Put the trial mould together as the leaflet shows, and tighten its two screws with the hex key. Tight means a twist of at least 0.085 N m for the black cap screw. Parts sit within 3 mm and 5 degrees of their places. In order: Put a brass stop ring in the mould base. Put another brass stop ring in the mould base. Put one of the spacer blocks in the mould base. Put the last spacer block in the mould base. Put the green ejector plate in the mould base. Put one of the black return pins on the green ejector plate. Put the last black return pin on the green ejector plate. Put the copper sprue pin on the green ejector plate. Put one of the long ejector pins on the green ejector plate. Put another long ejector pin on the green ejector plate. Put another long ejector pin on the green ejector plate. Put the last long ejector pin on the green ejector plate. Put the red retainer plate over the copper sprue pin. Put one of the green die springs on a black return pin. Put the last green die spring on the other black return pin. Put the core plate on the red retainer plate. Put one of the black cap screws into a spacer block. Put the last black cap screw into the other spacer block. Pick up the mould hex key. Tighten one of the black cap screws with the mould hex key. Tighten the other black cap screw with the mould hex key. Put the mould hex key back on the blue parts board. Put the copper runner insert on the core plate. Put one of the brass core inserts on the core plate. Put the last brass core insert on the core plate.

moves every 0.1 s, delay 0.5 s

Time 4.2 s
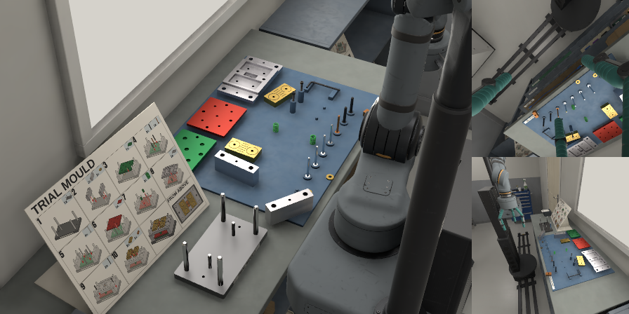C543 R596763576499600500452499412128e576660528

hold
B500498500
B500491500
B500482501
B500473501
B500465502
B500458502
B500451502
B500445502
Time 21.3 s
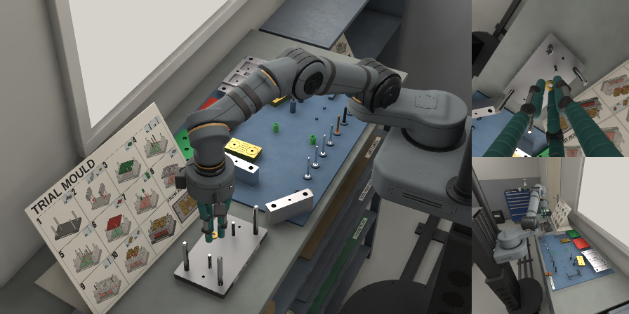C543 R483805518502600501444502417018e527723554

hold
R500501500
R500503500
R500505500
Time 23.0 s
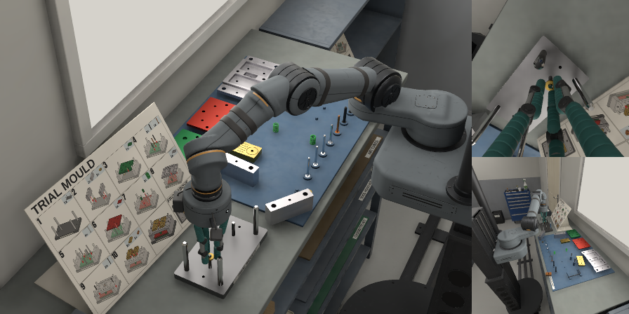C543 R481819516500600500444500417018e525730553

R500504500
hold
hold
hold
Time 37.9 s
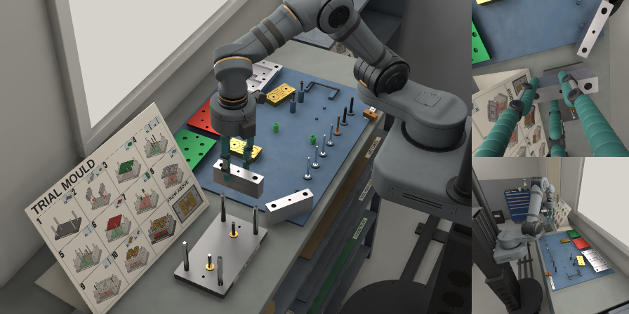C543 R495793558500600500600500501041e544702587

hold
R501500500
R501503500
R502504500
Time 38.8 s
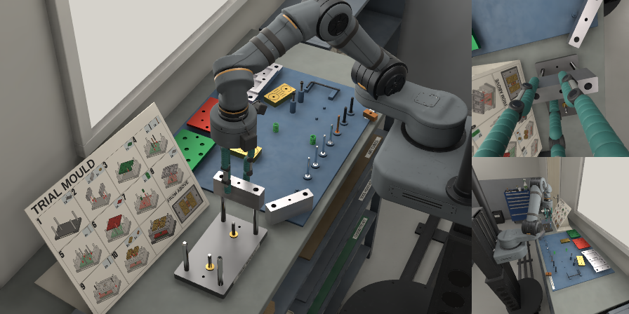C543 R495795551500600500600500503041e543704581

hold
R501499500
R500505500e500505502
R500512500
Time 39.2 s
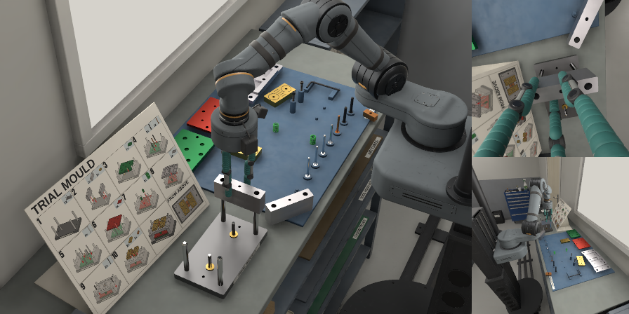C543 R495797551500600500600500503041e542704581

R501518501
R501521500
R501522500
R500522500
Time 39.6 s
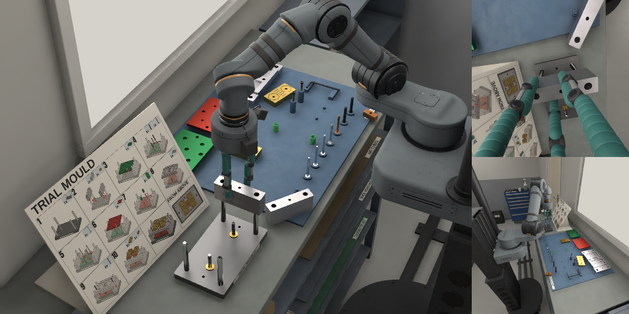C543 R495798551500600500600500503041e542705581

R500521500
R501519500
R501514500
R500509500499500500512
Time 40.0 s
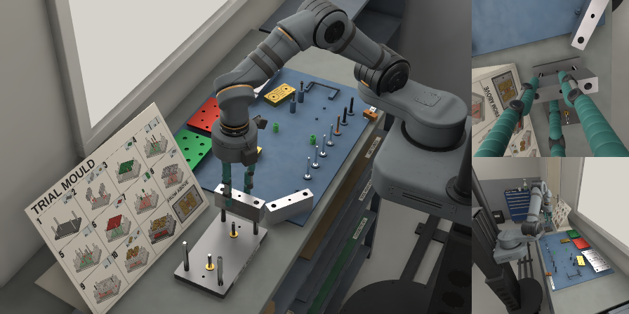C543 R495806551500600500600500503041e541708581

R500504500
R501500500
hold
hold
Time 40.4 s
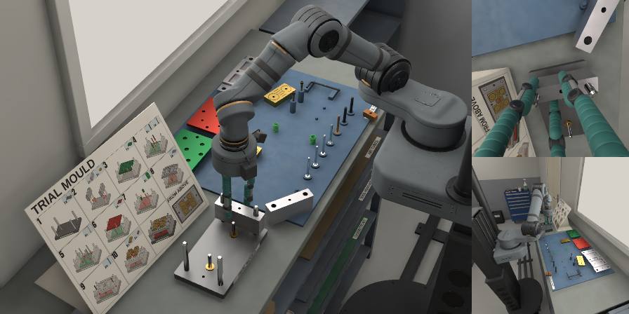C543 R495816551500600500600500503041e538713579

hold
hold
hold
R501492500500501500500
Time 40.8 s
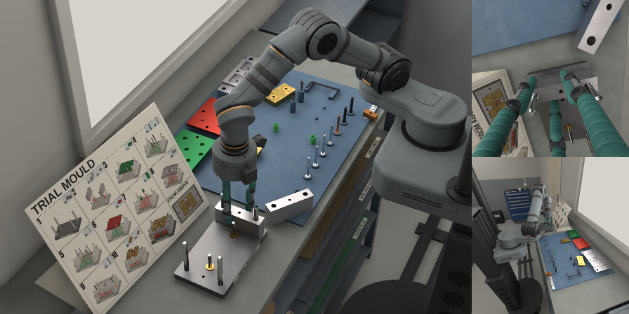C543 R495819551500600500600500503052e538714579

R504484501500504500507
R513481505500513500500
R523481508500522500500
R533486511500532499500
R539491513500539499500
R541493514500541499500
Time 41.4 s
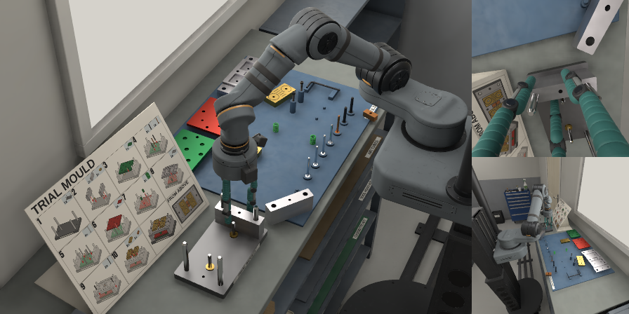C543 R495817551500600500600500502053e538713579

R541495515500540499500
R537501513499537499500
R531508510499532499500
R519514507500520498500e508503503
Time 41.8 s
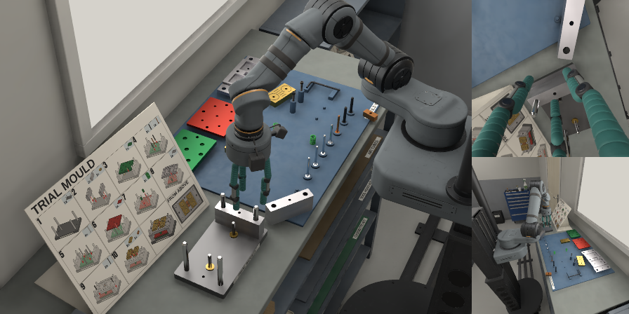C543 R505810554500600499595500470060e547706584

R508515503500508498500e500508499
R502510500500502499500
hold
hold
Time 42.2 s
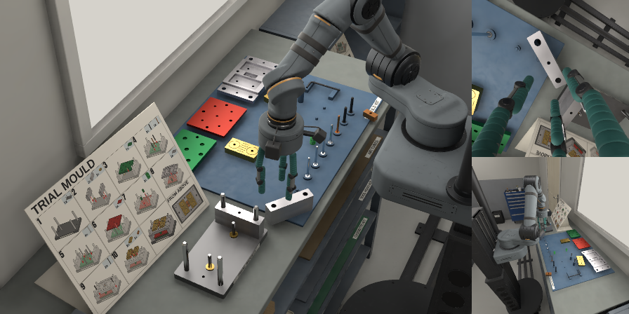C543 R524809561499600499556499417060e562699592

hold
R499508500
R499515500501500500500
R500517500
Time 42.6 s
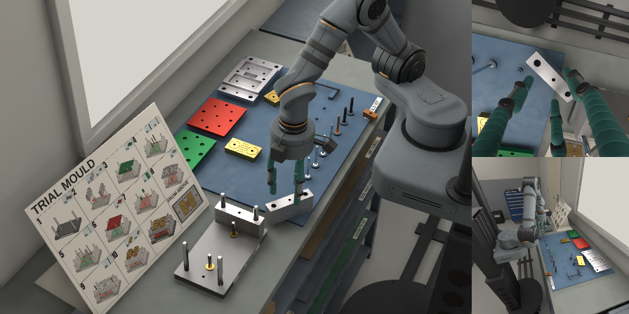C543 R528814562500600499545499411060e563701591

R500515500
R500509501
hold
R500500500
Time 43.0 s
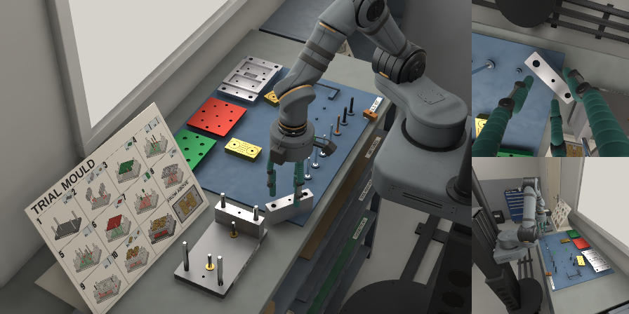C543 R528817562501600500545499411060e561703590

R500500500500500501467
R500500500
R500500500500500500500
hold
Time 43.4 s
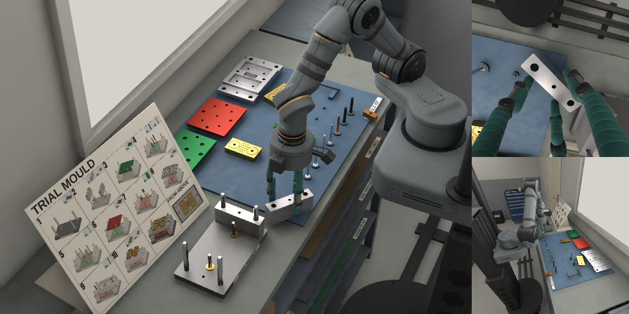C543 R528821562501600500545500411060e559705588

hold
hold
hold
hold
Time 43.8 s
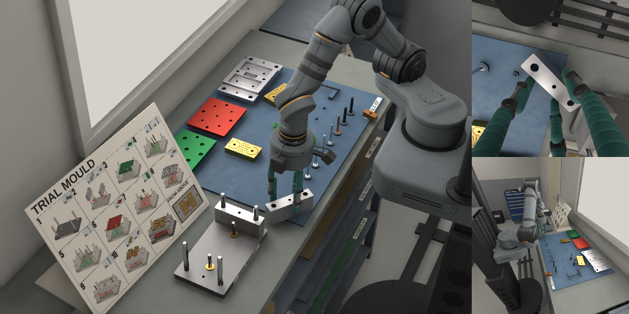C543 R528821562500600500545500411051e560705588

hold
hold
R500492500
R500482500
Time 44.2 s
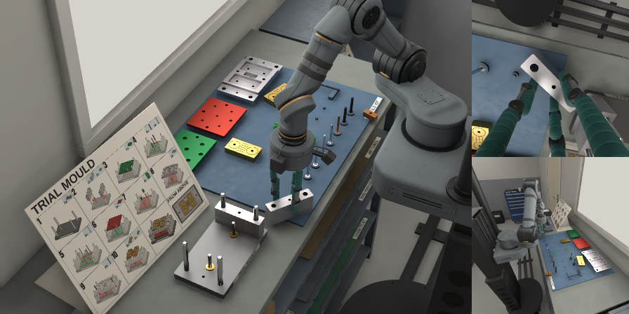C543 R528821562500600500545500411042e560705588

R500469500
R500457500
R499450499500501500500
R496451496500502500500
R487460486500507500500
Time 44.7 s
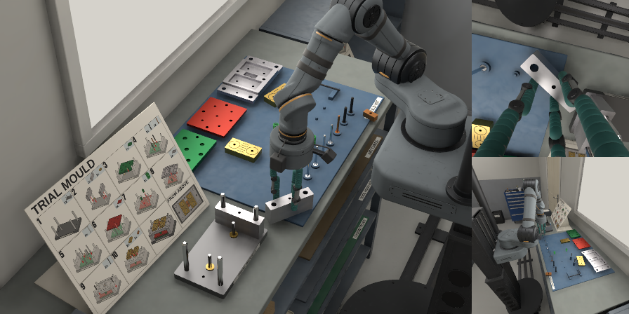C543 R528819562500600500545500411041e560704589

R477472476500513500500
R471486469500516500500
R469496466500517500500
R468499466500518501500
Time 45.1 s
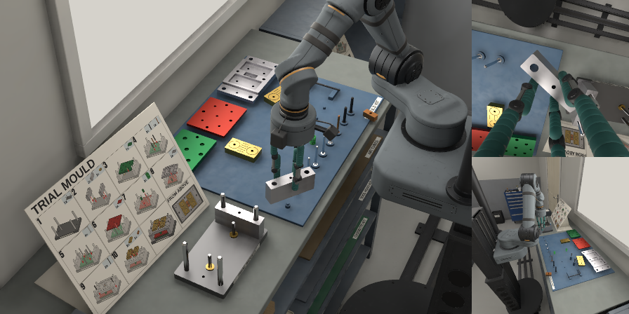C543 R527800562500600500544500410041e566697594

R468498467499518501500
R469498467499517501500
R468499467500517501500
R468499467500518502500
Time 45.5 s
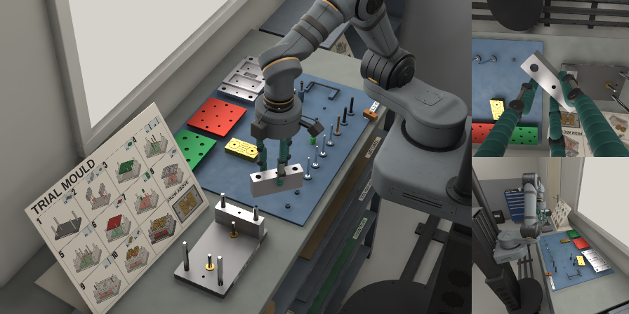C543 R517790551501600500526500403041e561697590

R468499467499517502500
R469499467499517501500
R469499468499517501500
R470501469500517502500
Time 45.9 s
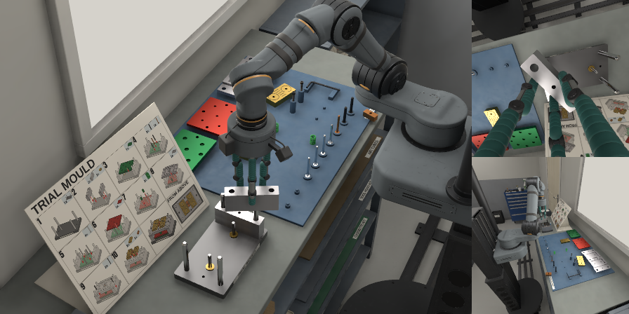C543 R503790537502600500499500400041e547703576

R473503472500515502500
R482506480500510501500
R490509490499505501500
R496505497
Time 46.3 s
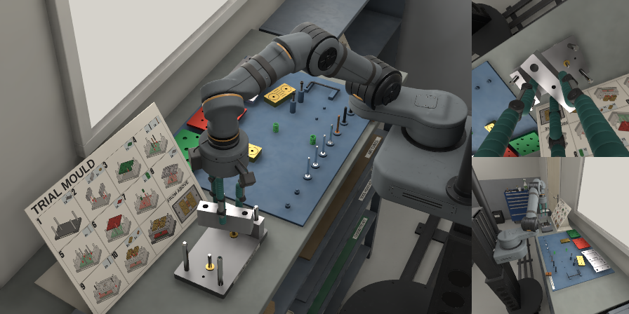C543 R489790522502600500472500404041e535712562

hold
hold
hold
R500499500
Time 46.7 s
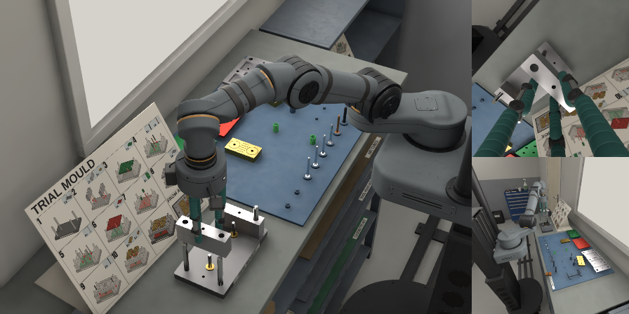C543 R479793511502600500454501411041e526721548

hold
R500500500
R501502500e499505502
R501504500499501500500e499505504
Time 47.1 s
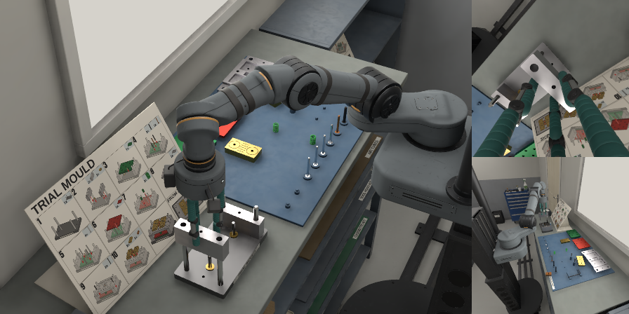C543 R478794511501600499453500412041e525723548

R500505501
R500504501
R500504500
R501504499
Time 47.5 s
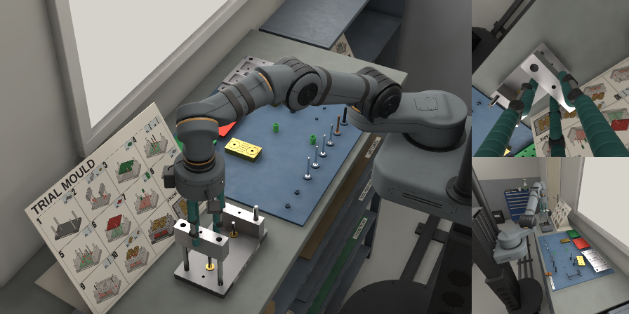C543 R478794511501600499453500412041e525723547

R501503500
R500501500
hold
hold
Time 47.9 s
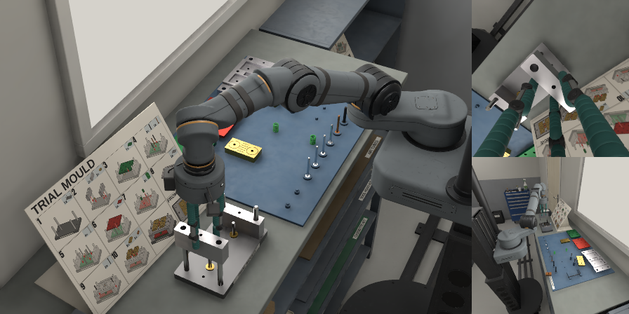C543 R478797511501600498452499412041e525725549

R500504500
R500511500
R500518500
R501522500
